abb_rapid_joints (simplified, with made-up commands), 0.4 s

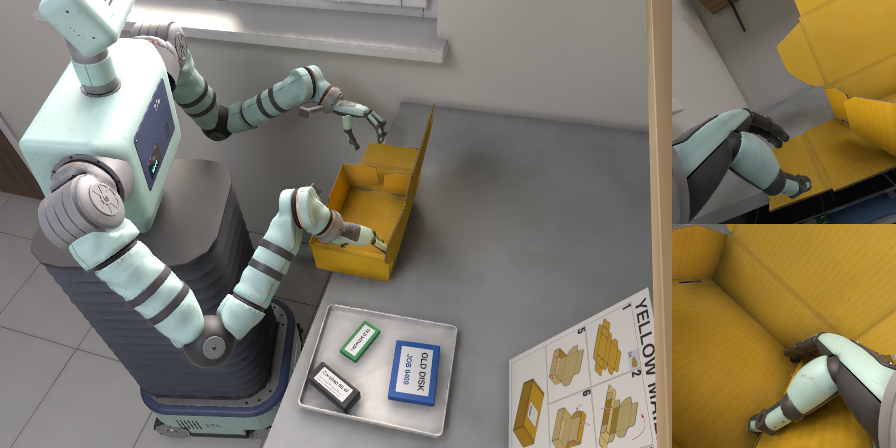R joints 36 27 -38 114 45 -108 99, 488 -84 14, 6 16 -98, 99 -13 4, 81, tips 13 -7 103, 18 89 104, 3 91 105. L joints 9 18 6 121 60 -71 26, 489 218 51, 33 -45 -83, -92 6 -39, 50, tips 13 -8 104, 17 -70 105, 3 -71 105. Torso joints 240. Base. Camera 568 -804 952, -12 64 -76, 99 7 -9
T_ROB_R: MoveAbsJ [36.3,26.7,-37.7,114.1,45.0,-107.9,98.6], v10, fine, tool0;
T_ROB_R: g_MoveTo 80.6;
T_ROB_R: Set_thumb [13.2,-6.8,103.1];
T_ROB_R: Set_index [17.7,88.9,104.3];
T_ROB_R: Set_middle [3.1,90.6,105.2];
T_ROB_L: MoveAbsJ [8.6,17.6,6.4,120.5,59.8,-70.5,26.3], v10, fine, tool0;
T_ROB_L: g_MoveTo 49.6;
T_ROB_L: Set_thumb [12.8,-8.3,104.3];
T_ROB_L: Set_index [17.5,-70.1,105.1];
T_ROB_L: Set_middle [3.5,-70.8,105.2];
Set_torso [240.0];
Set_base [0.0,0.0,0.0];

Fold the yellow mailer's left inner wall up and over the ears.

T_ROB_R: MoveAbsJ [35.8,26.6,-38.1,112.9,44.9,-106.6,98.4], v20, fine, tool0;
T_ROB_R: g_MoveTo 69.1;
T_ROB_R: Set_thumb [12.6,-5.4,103.5];
T_ROB_R: Set_index [17.6,88.8,104.4];
T_ROB_R: Set_middle [1.0,75.7,107.2];
T_ROB_L: MoveAbsJ [-3.5,14.2,5.7,115.1,61.2,-33.6,-7.4], v150, fine, tool0;
T_ROB_L: g_MoveTo 50.1;
T_ROB_L: Set_thumb [12.8,-7.8,104.2];
T_ROB_L: Set_index [17.4,-70.4,105.1];
T_ROB_L: Set_middle [3.5,-71.2,105.1];
